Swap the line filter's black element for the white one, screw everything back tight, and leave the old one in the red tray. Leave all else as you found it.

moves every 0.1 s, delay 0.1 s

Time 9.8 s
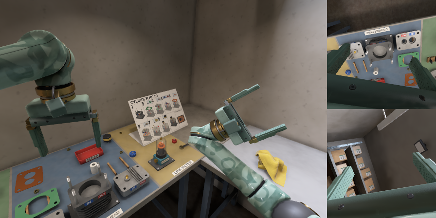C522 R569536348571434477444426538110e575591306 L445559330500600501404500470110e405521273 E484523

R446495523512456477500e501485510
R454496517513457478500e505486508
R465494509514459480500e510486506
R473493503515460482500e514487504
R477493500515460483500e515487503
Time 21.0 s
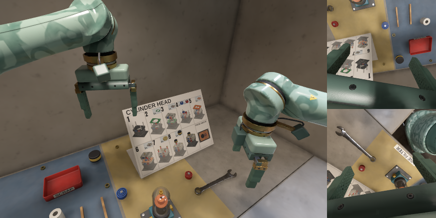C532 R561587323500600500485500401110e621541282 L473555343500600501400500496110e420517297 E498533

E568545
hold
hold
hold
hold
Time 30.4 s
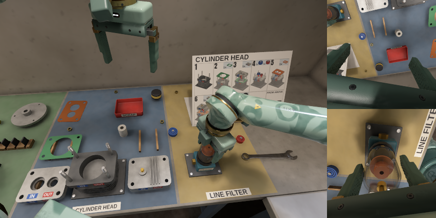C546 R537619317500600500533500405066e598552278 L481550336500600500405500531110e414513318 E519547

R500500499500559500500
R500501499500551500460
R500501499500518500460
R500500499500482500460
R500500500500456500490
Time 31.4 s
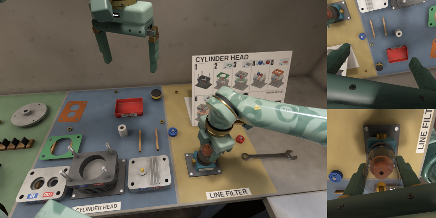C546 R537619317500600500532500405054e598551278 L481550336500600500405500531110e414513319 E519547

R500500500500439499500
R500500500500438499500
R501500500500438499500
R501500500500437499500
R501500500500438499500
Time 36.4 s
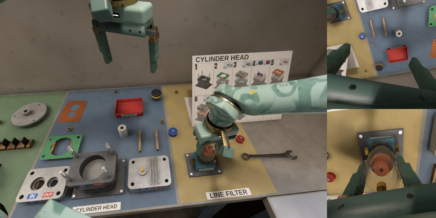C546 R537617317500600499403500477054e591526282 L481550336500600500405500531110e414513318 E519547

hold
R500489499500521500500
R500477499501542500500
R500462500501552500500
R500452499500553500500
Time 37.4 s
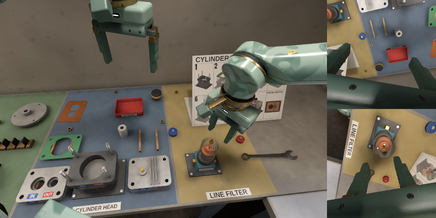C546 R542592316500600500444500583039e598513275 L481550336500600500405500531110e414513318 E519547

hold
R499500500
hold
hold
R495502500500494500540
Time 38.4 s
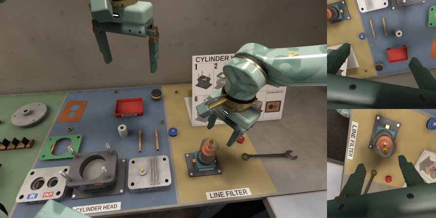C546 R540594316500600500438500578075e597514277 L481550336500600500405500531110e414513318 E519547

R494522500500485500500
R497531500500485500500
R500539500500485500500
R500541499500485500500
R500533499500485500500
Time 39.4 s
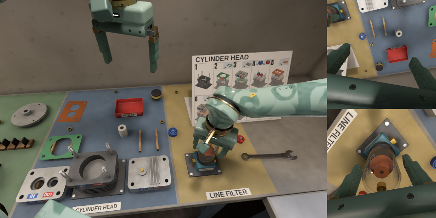C546 R537618316500600500409500542060e591528282 L481550336500600500405500531110e414513318 E519547

R500499499500500500490
R500499499500500500490
R500499499500500500490
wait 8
R500498498500489500500
R500498498500476500500
R500497499499464500500
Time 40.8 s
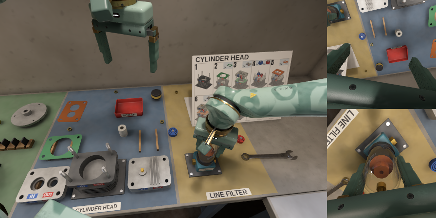C546 R537618316500600501406500534055e592528282 L481550336500600500405500531110e414513318 E519547

R501497499499455500500
R501496499499452500500
R500495498500456500500
R500495499501472500500
hold
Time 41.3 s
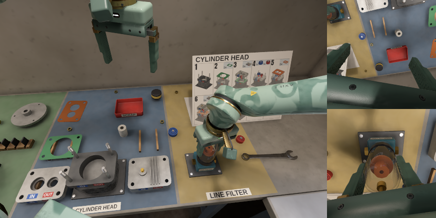C546 R537618316500600500406500465055e591526282 L481550336500600500405500531110e414513318 E519547

hold
R500498500500498500500
hold
hold
R500499499
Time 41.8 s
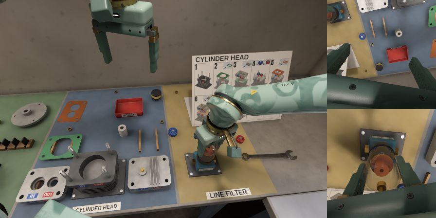C546 R537617316500600500409500458054e590525282 L481550336500600500405500531110e414513318 E519547

R500499499
R500494499500512500500
R500484500500532500500
R500469500500547500500
R500455500500552500500
R502451499500552500500
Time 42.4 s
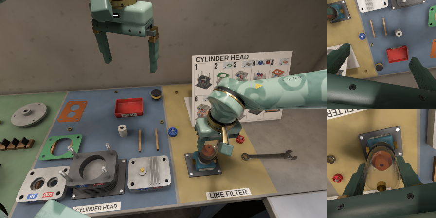C546 R537610316500600500400500497054e592522281 L481550336500600500405500531110e414513318 E519547

R506455498500553500500
R517468495500553500500
R531482492500552500500
R543494489500552500500
R552501486500552500500
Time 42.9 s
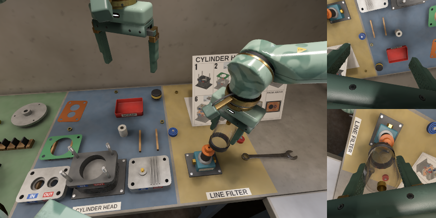C546 R545591315500600500440500580054e600512274 L481550336500600500405500531110e414513318 E519547

R550510487500553500500
R539522489500553500500
R524538493499553500500
R511552497500552499500
R504558499500552499500
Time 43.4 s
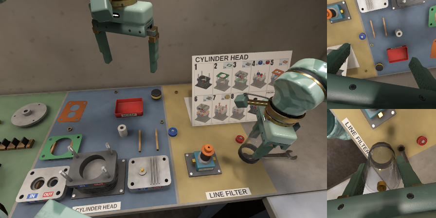C546 R566600310499600500530500595054e615518263 L481550336500600500405500531110e414513319 E519547

R500556499501552500500
R499547499501550500500e497534506
R499533499501542500500
R499521500501529500500
R499514500500514500500
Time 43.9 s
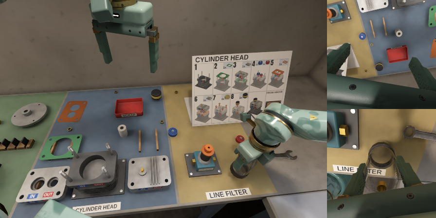C546 R567626309500600500593500537054e615537266 L481550336500600500405500531110e414513318 E519547

R500508500500504500500
hold
R500502499500500500526
hold
hold
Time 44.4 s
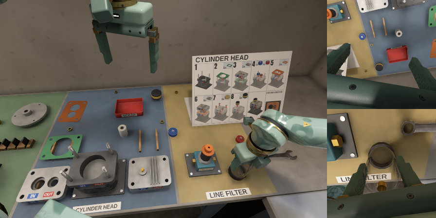C546 R567630309500600500597500524063e615540267 L481550337500600500405500531110e414513319 E519547

hold
hold
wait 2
R500489500500518499500
R500477500500536499500
R500461500501545500500
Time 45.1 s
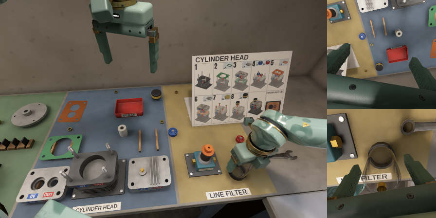C546 R567629309500600500599500515080e615540266 L481550336500600500405500531110e414513318 E519547

R499451500501545500500
R496450501500546500500
R492457502500546500500
R480470505500546500500
R467484507500545500460e481498520
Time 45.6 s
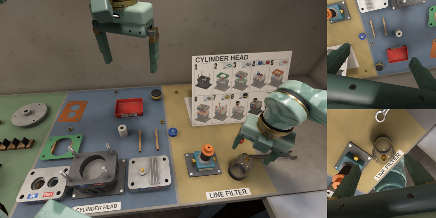C546 R566607310500600501579500438080e618532263 L481550336500600500405500531110e414513319 E519547

R453494511500545500460
R447498513500546500474
R451504512500546500500
R464510508500545500500
R479519504501544501500
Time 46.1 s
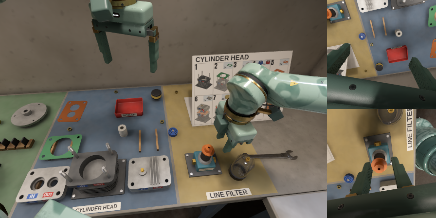C546 R543603315501600500508499400037e603535276 L481550336500600500405500531110e414513318 E519547

R490524502501540501500
R498522500501524500500
R500516499501509500500
R500509499
R500503500500500500463
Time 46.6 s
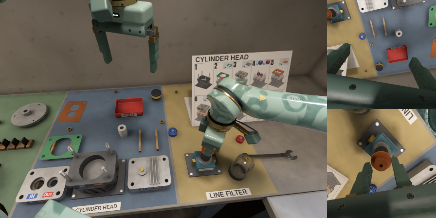C546 R537613316500600500455500411037e598546278 L481550336500600500405500531110e414513318 E519547

hold
hold
R500500499
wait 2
R500500499500485500500
R500500499500468500500
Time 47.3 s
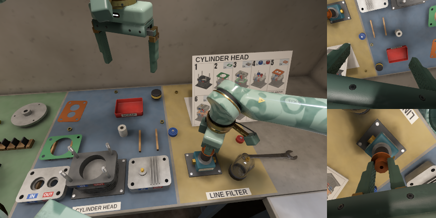C546 R537614316500600500455500411023e598546278 L481550336500600500405500531110e414513318 E519547

R499500499500453500500
R499499499499444500500
R499499499499439500500
R499499498499437500500
R500499498499438500500
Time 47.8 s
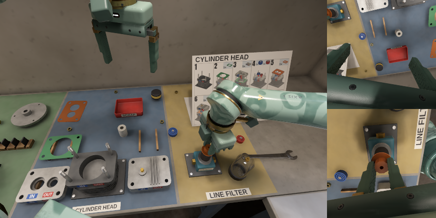C546 R537614316500600500536500407022e598541279 L481550336500600500405500531110e414513318 E519547

R500499498499438500500
R500499498499438499500
R500499498499437499500
R500499498499438499500
R500499498499438499500
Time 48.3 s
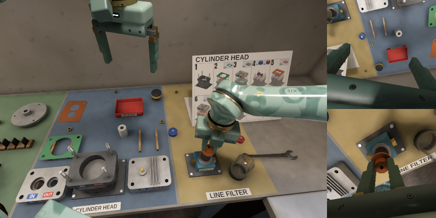C546 R537614317500600500600500492022e596534280 L481550336500600500405500531110e414513318 E519547

R501499498499438499500
R501499498500438499500
R501499498500437499500
R501499498500437499500
R501499498499439499500
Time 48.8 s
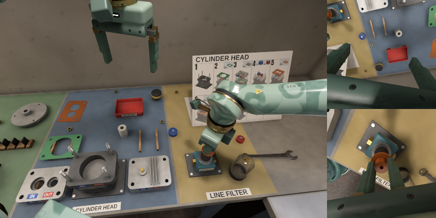C546 R537614316499600500549500587022e594529281 L481550336500600500405500531110e414513318 E519547

R501499498500438499500
R501499499500438499500
R501499499500438499500
R501499499500438499500
R501499499500437499500
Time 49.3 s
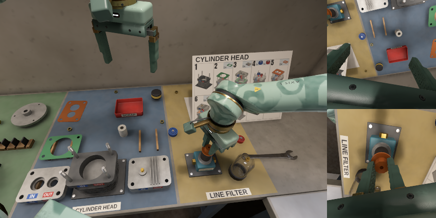C546 R537614316499600500444500583022e592525282 L481550336500600500405500531110e414513318 E519547

R501499499500437499500
R501499499500439499500
R501499500500441499500
R501499500500448499512
R500498500500481499500
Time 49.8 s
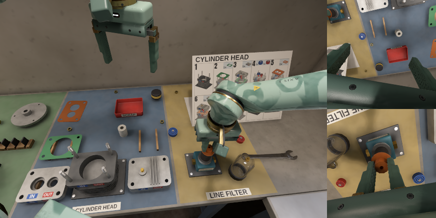C546 R537614316499600500401499486022e590522282 L481550336500600500405500531110e414513318 E519547

R500498500500517499500
R500498499500543500500
R500499499500556500500
R500500499500561500500
R500500500501563500500
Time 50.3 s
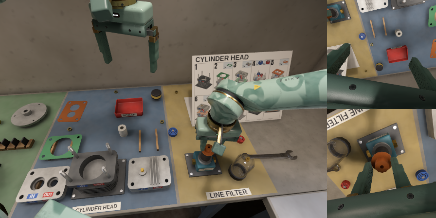C546 R537614316500600500401500516034e591523282 L481550336500600500405500531110e414513318 E519547

R500499500501561500500
R500499499500561500500
R500500499500562500500
R500500500501561500500
R500500500501562500500
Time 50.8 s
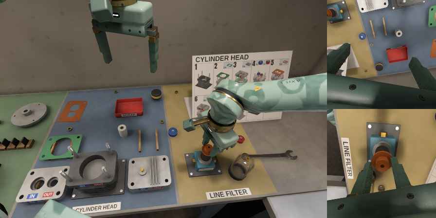C546 R537614316500600500471500596034e592526282 L481550336500600500405500531110e414513318 E519547

R500500499500561500500
R500500500500560500500
R500501500501551500466
R500501499501518500500
R500500499500482500500
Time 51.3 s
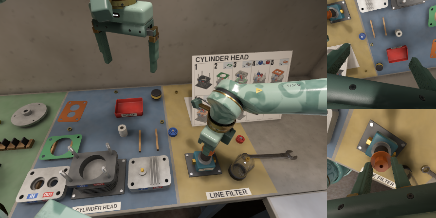C546 R537614316500600500564500577034e594530281 L481550336500600500405500531110e414513318 E519547

R500500499500456500500
R500500499500444500500
R500500499499439500500
R500500499499439500500
R500500499499438500500
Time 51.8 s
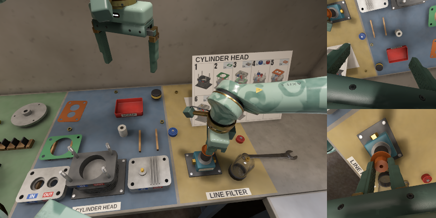C546 R537614316500600500506500600024e593527281 L481550336500600500405500531110e414513318 E519547

R500500499500437500500
R500500498500438499500
R500500498500438499500
R500500498499439500500
R500500498499438500500
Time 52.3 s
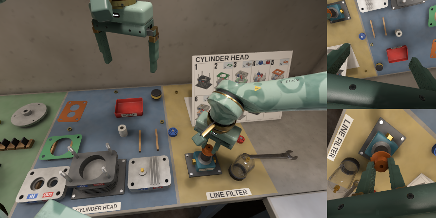C546 R537614316500600501413499549024e591524282 L481550336500600500405500531110e414513318 E519547

R500500498499441499500
R500499498500449499510
R501499498500481499500
R501498498500517499500
R500498500500544500500
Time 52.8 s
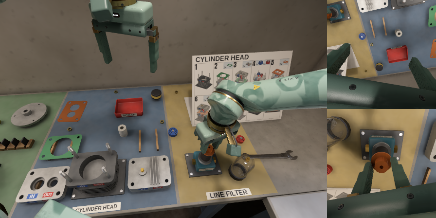C546 R537614316500600500406500466034e590522282 L481550336500600500405500531110e414513318 E519547

R500499500500556500500
R500500500500562500500
R500500500500562500500
R500499499501562500500
R500499499501563500500
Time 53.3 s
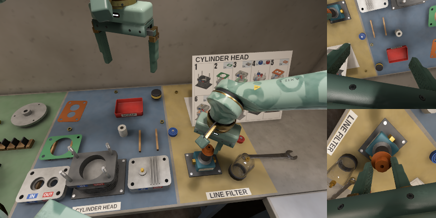C546 R537614316500600500418500557034e591524282 L481550336500600500405500531110e414513318 E519547

R500500499500563500500e503503499
R500500500500562500500
R500500500501562500500
R500500500501562500500
R500500499500563500500
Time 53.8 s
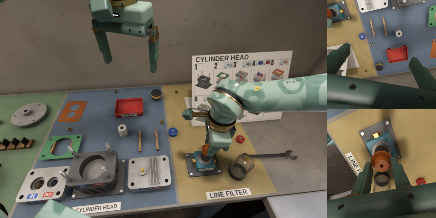C546 R537614316500600500515500599034e593526281 L481550336500600500405500531110e414513318 E519547

R500499500500563500500
R500499499501562500500
R500500499501562500500
R499500499501561500500
R500500500500562500500
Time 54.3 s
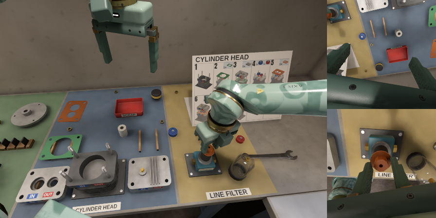C546 R537614316500600500592500538034e595531281 L481550336500600500405500531110e414513318 E519547

R500499500500562500500
R500500500500563500500
R499500499500562500500
R500500499500561500500
R500500499501562499500
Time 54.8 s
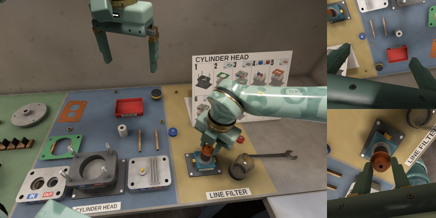C546 R537614316500600500567500426034e597537280 L481550336500600500405500531110e414513318 E519547

R500500500501562499500
R500500500500560500500
R500501500500553500500
R500501499500534500500
hold
